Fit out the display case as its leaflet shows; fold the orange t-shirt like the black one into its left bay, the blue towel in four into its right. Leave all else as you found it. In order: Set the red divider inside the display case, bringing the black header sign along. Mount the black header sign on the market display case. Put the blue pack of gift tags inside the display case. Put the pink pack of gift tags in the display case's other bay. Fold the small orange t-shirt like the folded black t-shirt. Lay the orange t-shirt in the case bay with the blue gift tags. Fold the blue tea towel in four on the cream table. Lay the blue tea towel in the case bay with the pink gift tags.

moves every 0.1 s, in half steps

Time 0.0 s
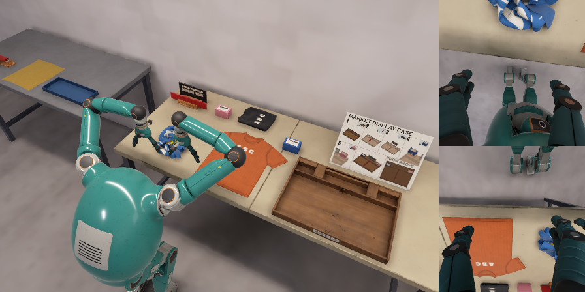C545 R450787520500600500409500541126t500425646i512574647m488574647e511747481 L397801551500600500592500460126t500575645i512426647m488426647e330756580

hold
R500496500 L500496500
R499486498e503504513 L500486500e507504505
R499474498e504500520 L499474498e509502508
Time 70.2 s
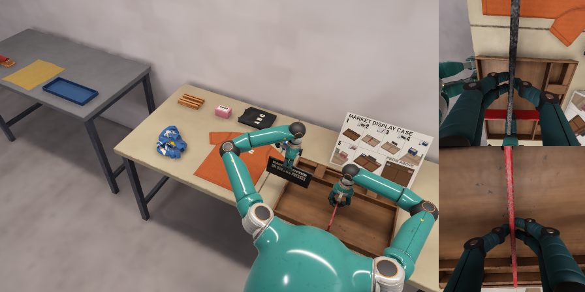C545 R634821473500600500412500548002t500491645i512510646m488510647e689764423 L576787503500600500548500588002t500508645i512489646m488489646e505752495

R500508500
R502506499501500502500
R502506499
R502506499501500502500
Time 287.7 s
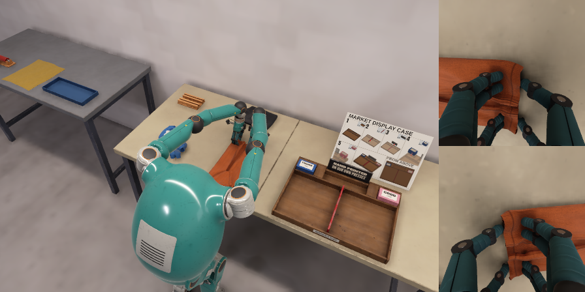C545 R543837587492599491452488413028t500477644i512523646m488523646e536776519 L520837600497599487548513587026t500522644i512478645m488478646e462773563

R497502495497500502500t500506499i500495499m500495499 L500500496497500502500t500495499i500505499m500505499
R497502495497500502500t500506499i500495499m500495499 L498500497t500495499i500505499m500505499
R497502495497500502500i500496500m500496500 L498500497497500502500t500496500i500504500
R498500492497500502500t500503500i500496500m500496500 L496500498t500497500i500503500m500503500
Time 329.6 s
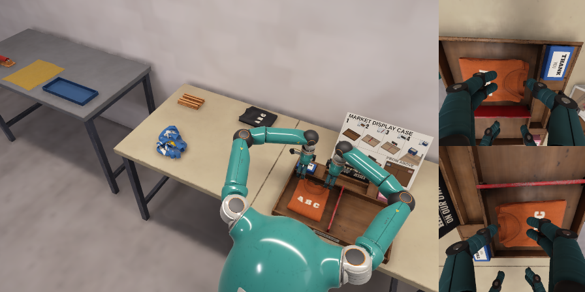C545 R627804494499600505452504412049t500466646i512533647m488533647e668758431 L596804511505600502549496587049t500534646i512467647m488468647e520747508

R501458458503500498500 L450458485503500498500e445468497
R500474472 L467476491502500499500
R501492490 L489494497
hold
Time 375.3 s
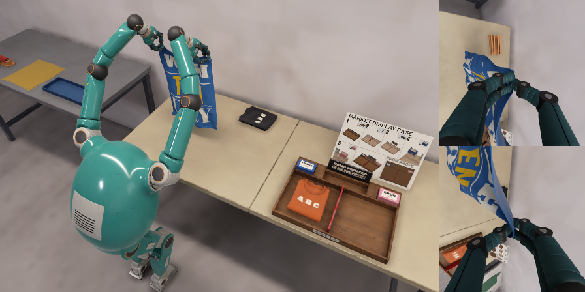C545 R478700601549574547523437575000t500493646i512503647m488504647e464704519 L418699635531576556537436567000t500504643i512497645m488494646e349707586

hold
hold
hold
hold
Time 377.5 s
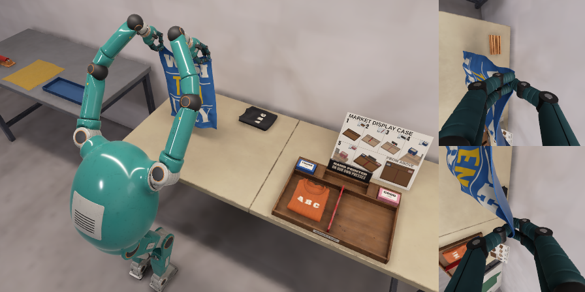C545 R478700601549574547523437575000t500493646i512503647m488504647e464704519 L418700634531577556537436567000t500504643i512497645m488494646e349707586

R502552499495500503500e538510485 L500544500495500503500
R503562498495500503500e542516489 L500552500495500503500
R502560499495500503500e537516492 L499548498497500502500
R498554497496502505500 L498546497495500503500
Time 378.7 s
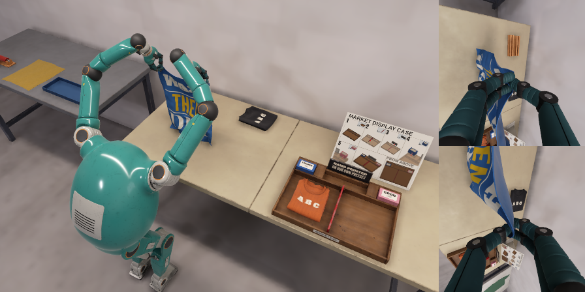C545 R474730594545582536529448581000t500493646i512503648m488504647e481712514 L414727627526585546541447574000t500504643i512497645m488494646e336716596

R474526455493502504500 L473526453493500504500e469500499
R473522453493502504500 L474522455493500504500
R474520455494502506500 L475520457493500504500
R475520457494502506500 L476520459491500505500
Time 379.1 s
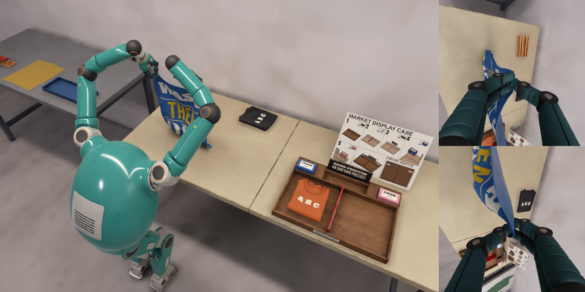C545 R469735583543584532531453582000t500493646i512503648m488504647e484711509 L408732617523587543542451576000t500504643i512497645m488494646e330716596

R476518459493502504500 L475518457491500505500
R475514457493502504500 L474516455493500504500
R474514455491502505500 L474514455493500504500
R474514455491502505500e503492485 L474514455491500505500
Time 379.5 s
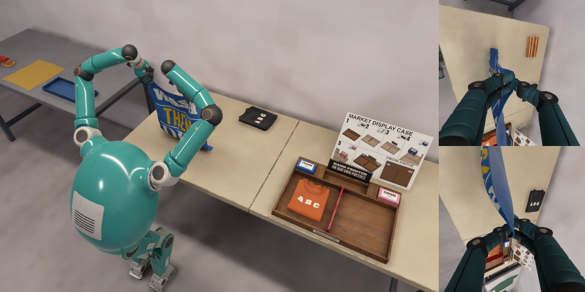C545 R463739573541587527534458585000t500493646i512503648m488504647e486711506 L403735607521590538544457579000t500504643i512497645m488494646e326717596

R475516457493502504500e502492483 L475514457491500505500
R476516459493502504500 L476516459493500504500
R477520460491502505500 L477520460491500505500
R479522464491504505500 L478522462491500505500
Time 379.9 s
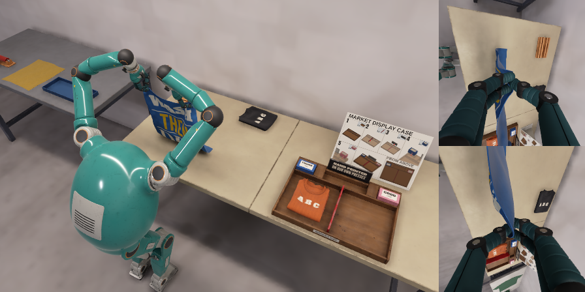C545 R458743564539590522536464586000t500493646i512503648m488504647e487710503 L398739598518593533545463581000t500504643i512497645m488494646e323717596

R480526465491504505500 L480526465491500505500
R480530465490502506500 L480530465490500506500e486502499
R481536467490502506500 L481534467490500506500e486502499
R482540469490504506500 L483538466490500506500
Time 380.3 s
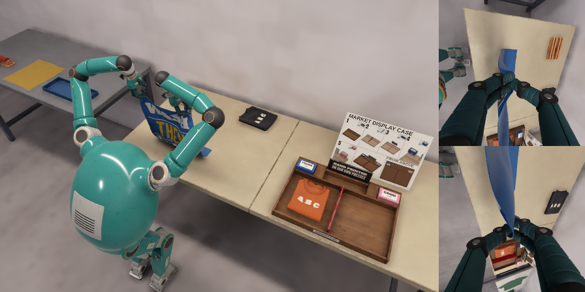C545 R454750557536592514539471587000t500493646i512503648m488504647e488711502 L394746590514595526546470583000t500504643i512497645m488494646e320717596

R483542471490504506500 L482542469490500506500
R484542472491502505500 L484542472490500506500
R485542474491502505500 L486544476489500504500
R487544478490504506500 L487544478490500506500
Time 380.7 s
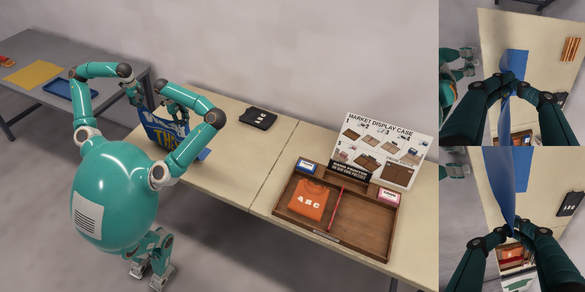C545 R451758551533594508541478588000t500493646i512503648m488504647e490713503 L391755585511597520547477585000t500504643i512497645m488494646e318720597

R488546479489504509500e505508501 L488544479488500507500
R489546481491504508500 L489546481488500507500
R490546483490502506500 L490546483490500506500
R491548484490502506500 L491548484490500506500
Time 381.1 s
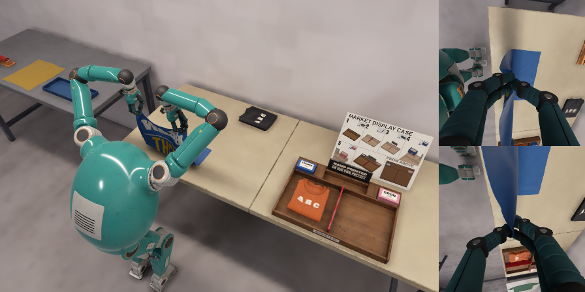C545 R448768547529596500545487588000t500493646i512503648m488504647e491715504 L388764580506599512548486587000t500504643i512497645m488494646e317723599

R492550486490504506500 L492550486488500507500e495512507
R493552488490504506500 L493552488487500505500
R494548490490502506500 L493548488489500504500
R497530495493502504500 L494530494
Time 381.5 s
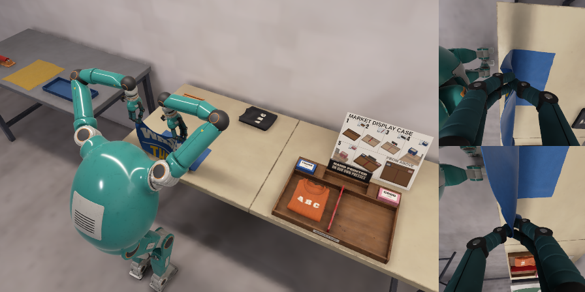C545 R447779544524597492547496588000t500493646i512503648m488504647e493719507 L386776577502600503548496587000t500504643i512497645m488494646e316727601

hold
hold
hold
R500500500
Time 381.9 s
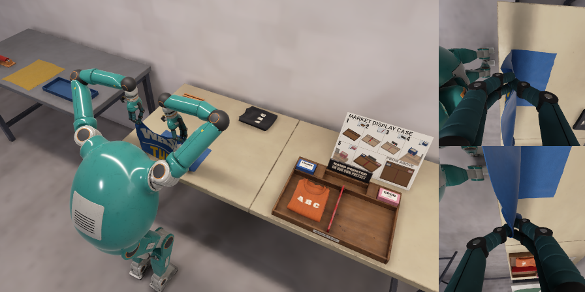C545 R446780543524597490548497588000t500493646i512503648m488504647e493719508 L386777577502600503548497587000t500504643i512497645m488494646e316727601

hold
hold
hold
hold
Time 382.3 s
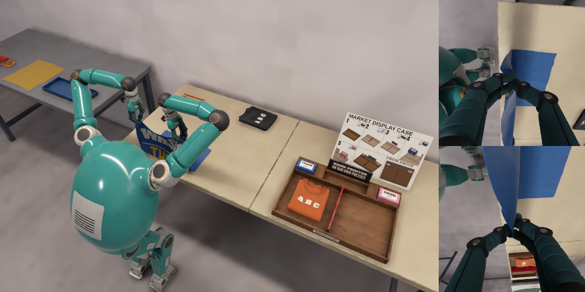C545 R446781543524597490548497588000t500493646i512503648m488504647e493719508 L386777577502600503548497587000t500504643i512497645m488494646e316727601

hold
hold
hold
hold
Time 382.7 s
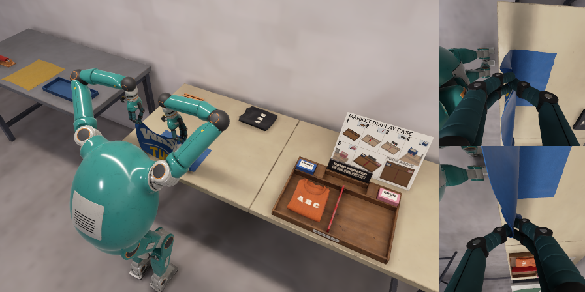C545 R446781543524597490548497588000t500493646i512503648m488504647e493719507 L386777577502600503548497587000t500504643i512497645m488494646e316727601

hold
hold
R510516513498500504500 L508516514497500502500
R519532524494502506500 L517532529494500506500
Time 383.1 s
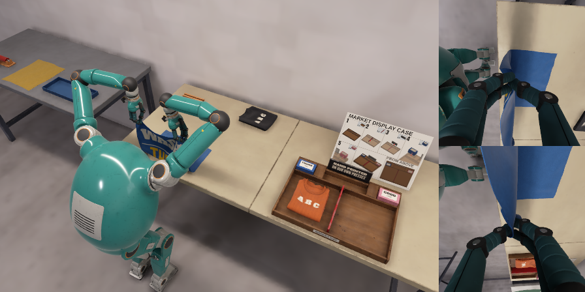C545 R448783545522597489548499588000t500493646i512503648m488504647e494720508 L387779579501600501548499588000t500504643i512497645m488494646e316728602

R523538531492504507500 L521540536491500508500
R523536531492504507500 L521538536491500505500
R521534527493502508500e507522512 L519536533490500503500
R521534527493502508500 L517536534491500505500
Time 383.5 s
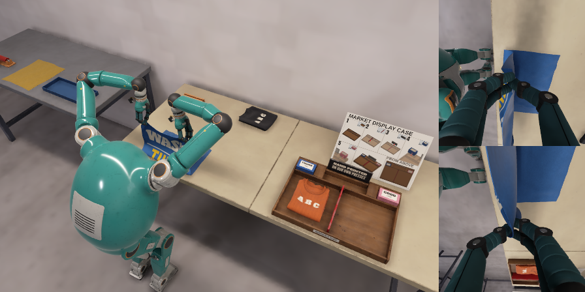C545 R452790551516597483550507586000t500493646i512503648m488504647e496726511 L391787586496600494548507587000t500504643i512497645m488494646e321733606

R520534530494502506500 L518536536491500505500
R521534532494502506500 L521536536493500504500e522516510
R521532532495502507500 L521534536493500504500
R524530533495502507500 L521532536493502504500
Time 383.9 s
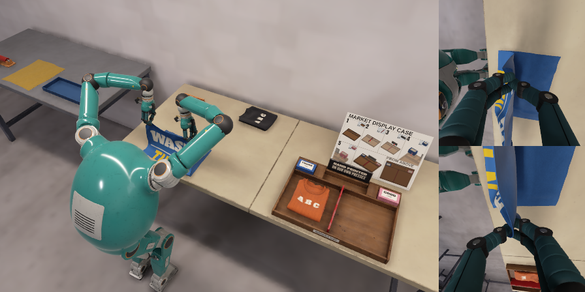C545 R456797557512597479551513585000t500493646i512503648m488504647e497732515 L395794593493599488548514587000t500504643i512497645m488494646e325738608

R523532531494502506500 L521534536493500504500
R521532532494502506500 L521534536493500504500
R521532532495502507500 L519534537493500504500
R520532530495502507500 L520534535493500504500
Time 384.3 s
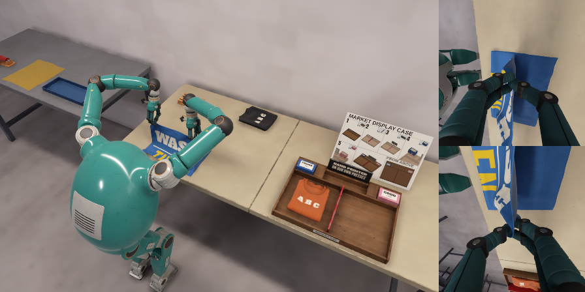C545 R461804565505596473551520583000t500493646i512503648m488504647e498738519 L400802602489598482547521585000t500504643i512497645m488494646e331743611

R519532528494500506500 L522536534493500504500
R519534528494500506500 L520536535493500504500
R518534527494502506500 L517538534493500504500
R518534527494502506500e491518521 L519538533493500504500
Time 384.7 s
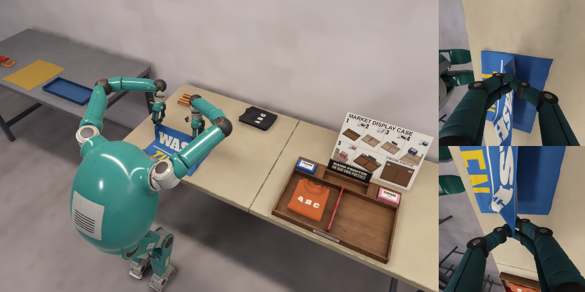C545 R465812571500595468551527582000t500493646i512503648m488504647e497744524 L404810610486596476547528584000t500504643i512497645m488494646e338749613

R517536525494500506500e491524524 L518538531495500503500
R515536526496500505500e492528523 L518538531495500503500
R514538524496502505500e492528523 L518540531493500504500
R514534524496502505500 L518538531493500504500
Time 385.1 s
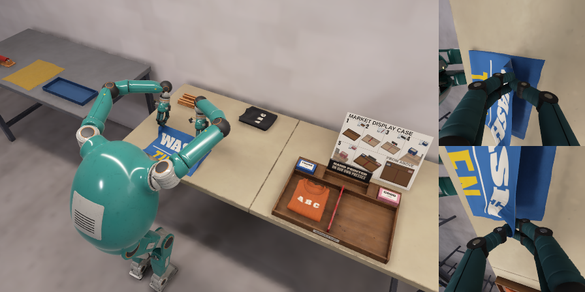C545 R468819577496593465550532580000t500493646i512503648m488504647e495749529 L408818616483594471546534582000t500504643i512497645m488494646e345754613

R514542520494502506500 L517544529493500504500
R514534520494500506500 L516536528495500503500
R510522513 L510524517
hold
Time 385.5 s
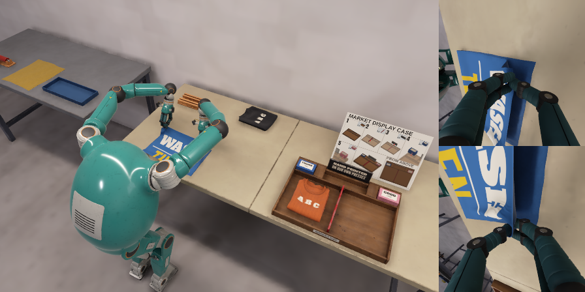C545 R470826580493592461549537579000t500493646i512503648m488504647e493755533 L410825621481593467545538581000t500504643i512497645m488494646e353761613

hold
hold
hold
hold
R501508502499502503500 L502510503498500501500
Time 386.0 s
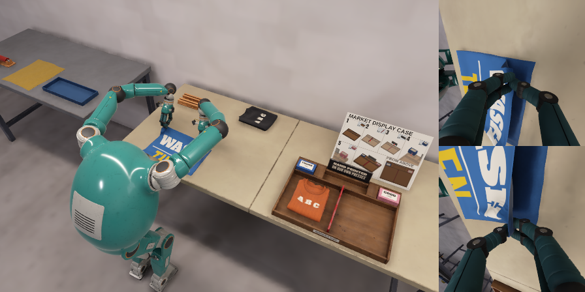C545 R470825580493592461549537579000t500493646i512503648m488504647e493755533 L410825621482593468545537581000t500504643i512497645m488494646e353761613

R503518505500502504500 L504520507497500502500
R504524507499500505500 L506528510497500502500
R503522505499500505500 L506526510497500502500
R503520505499500505500 L503526510
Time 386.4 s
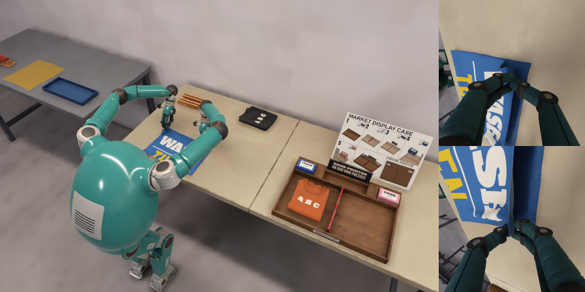C545 R470829581490591461549539578000t500493646i512503648m488504647e493759534 L411829623481592466545539580000t500504643i512497645m488494646e356765612

R505520504500500507500 L503524510498500501500
R505522504 L505524509497498502500
R503520505500502504500 L505524509
R502512503 L501516506
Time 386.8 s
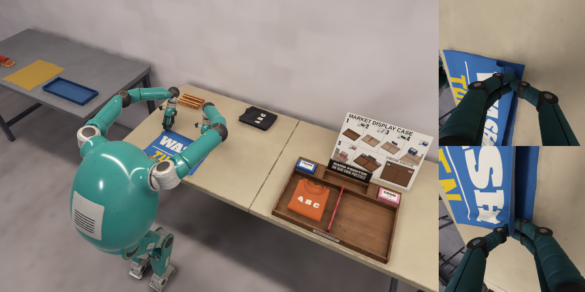C545 R471834582486591460547541578000t500493646i512503648m488504647e492763535 L412835625480591463543542580000t500504643i512497645m488494646e360769611

hold
R500500500
hold
Rt500512494i500489495 L501500502t500494498
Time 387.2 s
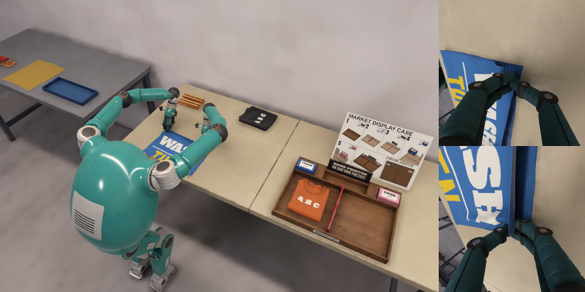C545 R471835582485591461547542578000t500493646i512503648m488504647e492763535 L412836625480591463544542580000t500504643i512497645m488494646e360769611

R502498503t500508495i500493496m500495497 L502498503t500497499i500500499m500504498
R503496505t500503498i500499498m500499499 L504496507t500504501i500495501m500498500
R504496507t500491500i500511499m500510500 L504496507t500512502i500488502m500492501
R504496507t500498500i500505499m500504500 L506496506t500509502i500492502m500495501
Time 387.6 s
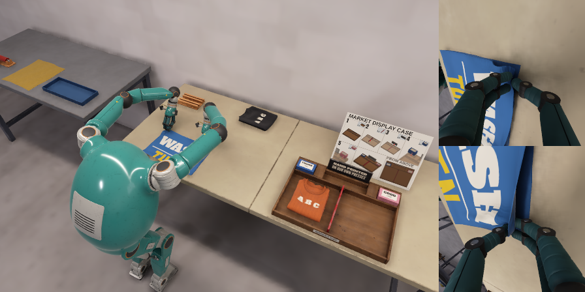C545 R472834584485591461547542578001t500490646i512507646m488508647e492763536 L413835626480591463543542580004t500511645i512490646m488490646e361769611

R503496505t500489500i500513500m500512500 L506496506t500512501i500489501m500490500
R503496505t500497500i500505500m500504500 L503496505t500505500i500496500m500495500
R503498505t500490500i500511500m500511500 L503498505t500508500i500492500m500492500
R503498505t500497500i500503500m500504500 L503498505t500504500i500496500m500496500
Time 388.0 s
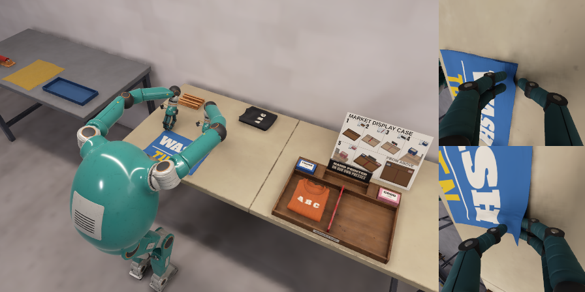C545 R473833585485591461547542578018t500482646i512517646m488517647e491763537 L414834628480591463544542580021t500520645i512482646m488482646e363769610

R503498505t500491500i500509500m500509500 L503498505t500506500i500493500m500493500
R503496505 L503496505i500495500
R501496506i500505500 L502498503t500503500
L502498503
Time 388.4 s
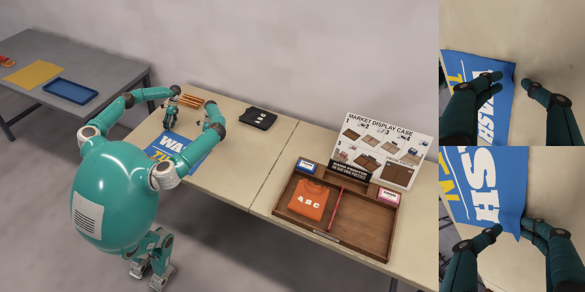C545 R473833586485591461547542578031t500475646i512523646m488524647e490763537 L414834629480591463544542580031t500524645i512477647m488477646e365769610

R503496505 L503496505
R505490504 L503490505
R503482505 L503482505
R502474503 L502474503
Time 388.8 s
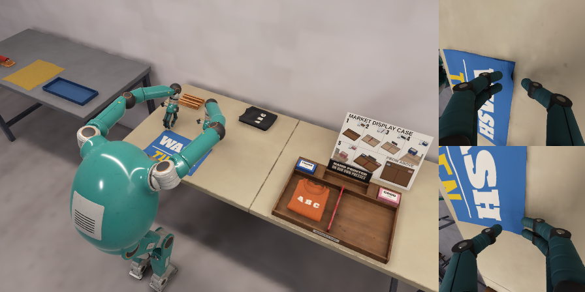C545 R474830587485591461547542578032t500475646i512523646m488524647e489763538 L415831630480591463544542580031t500525645i512476647m488476646e366769609

R501466502e497478502 L502466503
R501462502498500501500e494476501 L501462502
R500474500 L500474500
R500490500
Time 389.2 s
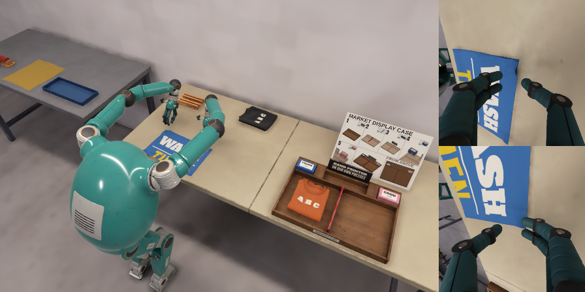C545 R474824587485590460547542578032t500475646i512523646m488524647e489759538 L415825630480591463544542580031t500525645i512476647m488476646e366765609

L500500500498500501500
R500500500
hold
R498500497502498499500t500496500i500504500m500504500 L501498497500502500500t500505500i500495500m500496500
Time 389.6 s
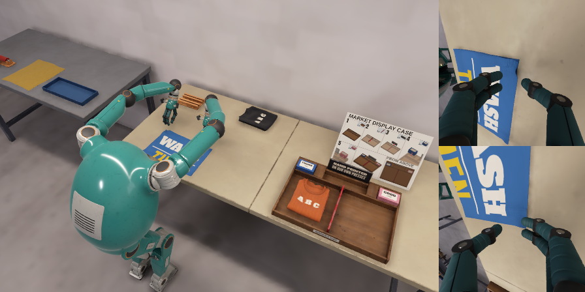C545 R474824587485590460547542578032t500475646i512524646m488524647e489759538 L415825630479590463544543579031t500525645i512476647m488476646e367765609

R492496482505488501500t500494500i500506500m500506500 L514492487501512495500t500506500i500494500m500494500
R485492462510476506500 L527486475503522489500
R484492452511470507500 L535484468505526488500
R483492450511470507500 L536488467505526488500
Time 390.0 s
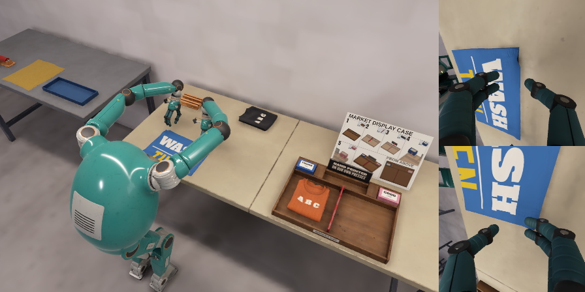C545 R471822579488593464531538587043t500469646i512529646m488530647e495755531 L421822625480593468559537572043t500530645i512471647m488471646e367763608

R480494454511470507500 L535490468503526489500
R481494455511470507500 L535490468503526489500
R482496457511472507500e525486460 L535492465503526489500
R483496459513472506500e522484462 L535494465502526487500
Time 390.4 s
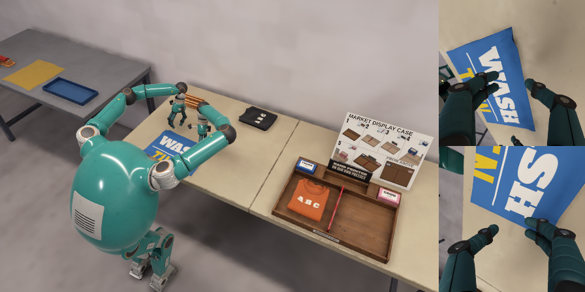C545 R467821571491595470511531594044t500469646i512529646m488530647e502752522 L428820619482595474573531562043t500531645i512471647m488470646e369761607

R484496461511470507500 L536494467502526487500e511486491
R484496461511470507500 L537496469505526488500
R485498462511470507500 L536496467505526488500
R486500464511470507500 L535498465503528489500
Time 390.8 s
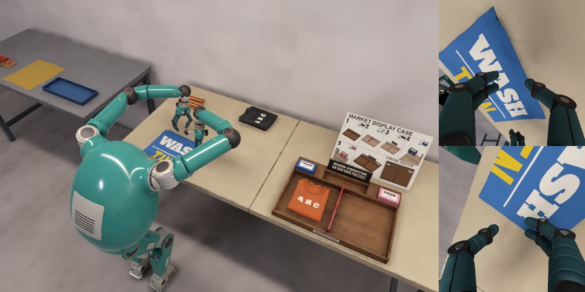C545 R464821561492597478485521597044t500469646i512529646m488530647e506751513 L437819611487597480587521544043t500531645i512471647m488470646e372759605

R485500467511470507500 L538498466503528489500
R485500467510472506500 L538500466503526489500
R485500470512472505500 L538500466503526489500
R486500471512470505500 L538500466504528491500
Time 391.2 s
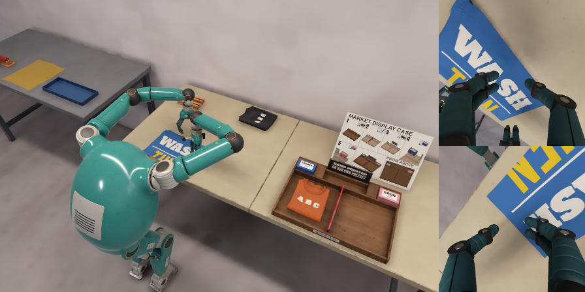C545 R461821554492599485464511593044t500469646i512529646m488530647e510751506 L446819604491598485596513526043t500531645i512471647m488470646e377758603

R486502471509470504500 L540502465503530494500
R487504473508472502500 L542504464504532495500
R487506473507472500500 L541508467505532497500
R488508475509472499500e503492485 L541510467505532497500
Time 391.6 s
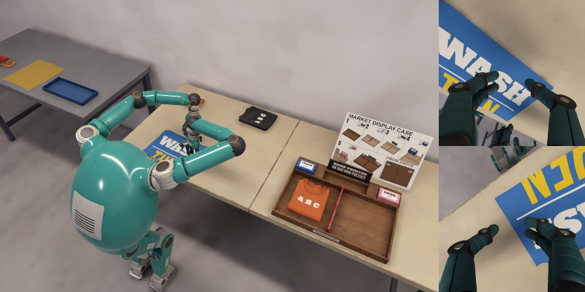C545 R458822548494599490444505583044t500469646i512529646m488530647e511751502 L455821597491599491600510502043t500531645i512471647m488470646e385759597

R488510475509472499500e504496484 L542512464504532495500
R486512476508472502500e505506485 L543514463504532495500
R487516478508472502500e505504485 L543518463505532497500
R488516479510472501500e505504485 L543518463505532497500
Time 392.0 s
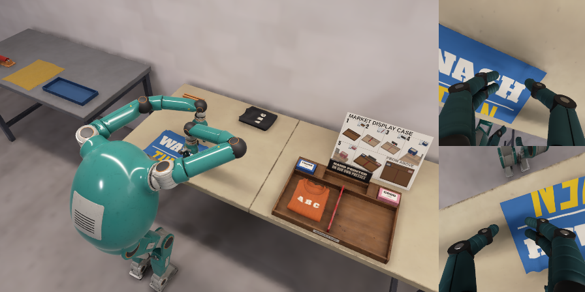C545 R455825543495600496428499569044t500469646i512529646m488530647e512751499 L464824589491600496597508478043t500531645i512471647m488470646e394761589

R490518478509472499500 L542522464505532497500
R489518481509472499500 L543520463506532494500
R490520483508472502500 L545524462504532495500
R491518484508474502500 L543522466505530497500
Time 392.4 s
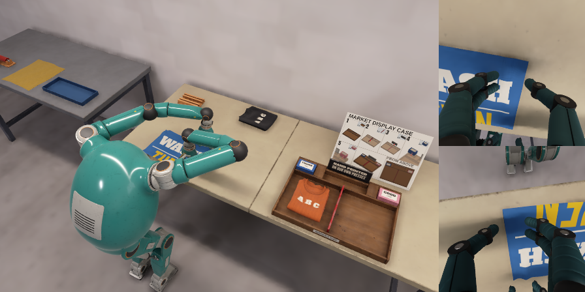C545 R453829539494600502415494553044t500469646i512529646m488530647e514753496 L474829581494600501590506456043t500531645i512471647m488470646e402764579

R494512490504484500500 L526514478503518498500
hold
hold
hold
